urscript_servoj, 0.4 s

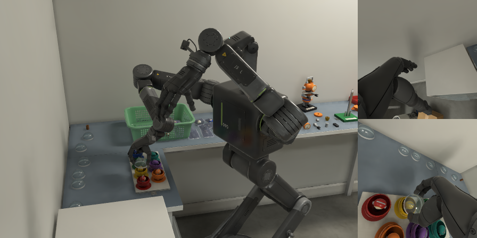R joints 108 48 -123 132 -126 93 -46, 391 -247 83, 0 0 -100, 70 -72 1, 47, tips 15 14 124, 23 75 125, 5 76 125, -10 42 56, -22 42 51. L joints 128 37 -73 81 86 -105 44, 484 198 517, 0 0 -100, -100 0 0, 96, tips 15 12 123, 21 -106 124, 4 -106 125, -13 -107 122, -28 -104 102. Torso joints 273. Base. Camera 1013 1034 952, -49 -76 -42, -84 54 0
servoj([1.8784, 0.8361, -2.1487, 2.3123, -2.2025, 1.6150, -0.7961]) # right
rq_move(131) # right
set_thumb([0.015, 0.014, 0.124]) # right
set_index([0.023, 0.075, 0.125]) # right
set_middle([0.005, 0.076, 0.125]) # right
set_ring([-0.010, 0.042, 0.056]) # right
set_little([-0.022, 0.042, 0.051]) # right
servoj([2.2423, 0.6375, -1.2763, 1.4189, 1.5043, -1.8391, 0.7716]) # left
rq_move(0) # left
set_thumb([0.015, 0.012, 0.123]) # left
set_index([0.021, -0.106, 0.124]) # left
set_middle([0.004, -0.106, 0.125]) # left
set_ring([-0.013, -0.107, 0.122]) # left
set_little([-0.028, -0.104, 0.102]) # left
set_torso([0.273])
set_base([0.000, 0.000, 0.0000])

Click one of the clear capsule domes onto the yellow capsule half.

servoj([1.8583, 0.8338, -2.1508, 2.2765, -2.1892, 1.5836, -0.8254]) # right
rq_move(170) # right
set_thumb([0.017, 0.050, 0.114]) # right
set_index([0.022, 0.057, 0.120]) # right
set_middle([0.005, 0.057, 0.119]) # right
set_ring([-0.010, 0.043, 0.056]) # right
set_little([-0.021, 0.042, 0.052]) # right
